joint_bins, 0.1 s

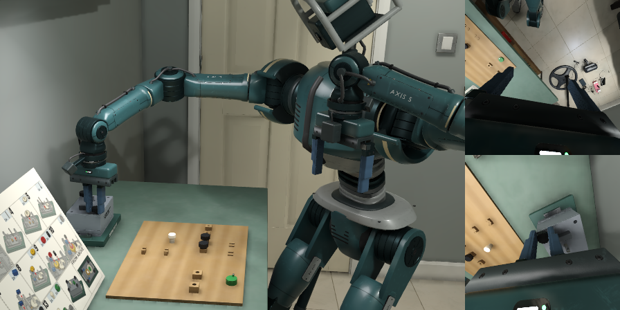R joints 93 42 -110 66 99 -74 164, 569 -335 100, 0 -1 -100, 62 -78 1, 22. L joints 110 67 -80 130 115 -106 68, 308 249 314, 0 0 -100, 0 100 0, 110. Torso joints 365. Base. Camera 1094 943 671, -58 -76 -30, -80 59 3

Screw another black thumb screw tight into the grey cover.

128 128 128 128 128 128 128 39 128 128 128 128 128 128 128 255 128 128 128 128
